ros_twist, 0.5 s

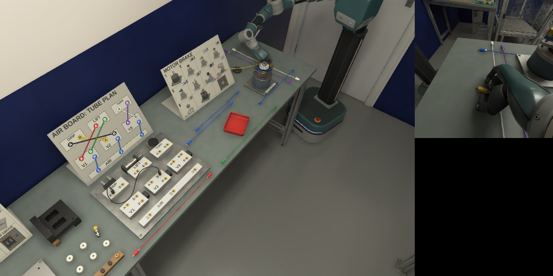R 523 -177 828, -50 0 -87, 1 100 0, 16, tips 17 25 106, 17 69 108, 7 43 74, -10 40 66, -22 39 60. Base. Camera 1792 926 2100, -36 -50 -79, -81 59 0

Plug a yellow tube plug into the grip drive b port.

twist: {linear: {x: -0.001, y: 0.001, z: -0.022}, angular: {x: 0.01, y: 0.00, z: 0.00}}
gripper: {position: 0.016}
thumb: {thumb_x: 0.000, thumb_y: 0.000, thumb_z: 0.000}
index: {index_x: 0.000, index_y: 0.000, index_z: 0.000}
middle: {middle_x: 0.000, middle_y: 0.000, middle_z: 0.000}
ring: {ring_x: 0.000, ring_y: 0.000, ring_z: 0.000}
little: {little_x: 0.000, little_y: 0.000, little_z: 0.000}
cmd_vel: {linear: {x: 0.000, y: 0.000}, angular: {z: 0.000}}
